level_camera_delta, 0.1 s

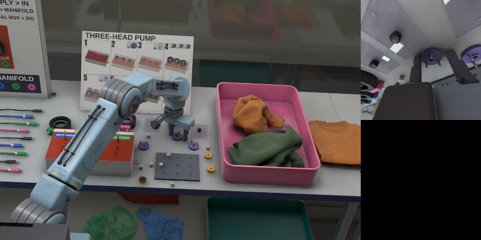R 34 1163 1430, 0 100 -1, 86 0 -50, 48. Camera 1177, 3 61 79, 100 -5 0

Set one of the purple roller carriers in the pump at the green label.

R500500500500501500460
